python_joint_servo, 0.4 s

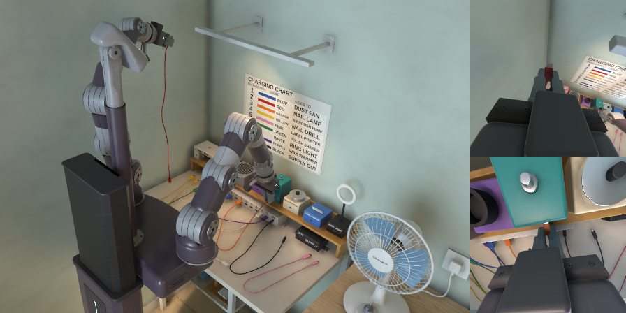R joints -13 49 -15 110 -12 20 25, 538 -92 103, 28 0 -96, -1 -100 0, 11. L joints 28 -18 -5 86 12 53 -19, 379 318 674, 87 28 -42, 26 -96 -11, 15. Torso joints 661. Base. Camera -642 -956 1154, 64 57 -51, 69 -73 4
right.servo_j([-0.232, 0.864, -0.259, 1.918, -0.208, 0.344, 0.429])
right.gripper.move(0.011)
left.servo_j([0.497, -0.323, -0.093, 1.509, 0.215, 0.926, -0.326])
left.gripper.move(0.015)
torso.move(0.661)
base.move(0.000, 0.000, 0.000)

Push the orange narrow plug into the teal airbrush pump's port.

right.servo_j([-0.228, 0.879, -0.262, 1.890, -0.195, 0.359, 0.413])
right.gripper.move(0.000)
left.gripper.move(0.000)
